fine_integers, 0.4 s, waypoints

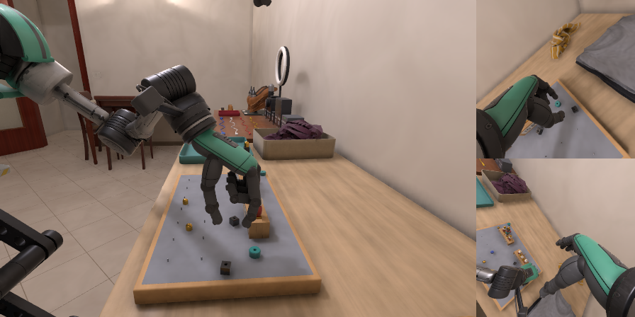R 552 3 426, 0 0 -100, 86 52 0, 96, tips 15 -12 123, 21 106 124, 4 106 125, -13 107 122, -28 104 102. L 564 -31 112, -2 -14 -99, -99 15 0, 17, tips 15 -25 124, 15 -70 126, 6 -43 74, -10 -40 66, -22 -39 59. Camera 576 -359 319, -1 95 -32, 100 1 1
55185,347,42563,-15439,-27326,49,9600,1493,-1204,12306,2112,10564,12424,395,10632,12533,-1255,10667,12163,-2815,10435,10223,56449,-3073,11208,19798,-22942,1505,1671,1495,-2471,12428,1514,-6984,12557,626,-4301,7352,-972,-4007,6573,-2167,-3905,5949

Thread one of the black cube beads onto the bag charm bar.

55189,387,42591,-15440,-27328,43,9600,1492,-1200,12307,2113,10562,12425,393,10631,12533,-1256,10666,12164,-2816,10434,10224,55645,-5170,7158,20206,-22602,1531,1681,1504,-2481,12429,1501,-6949,12551,636,-4361,7393,-974,-4013,6629,-2080,-3856,5975
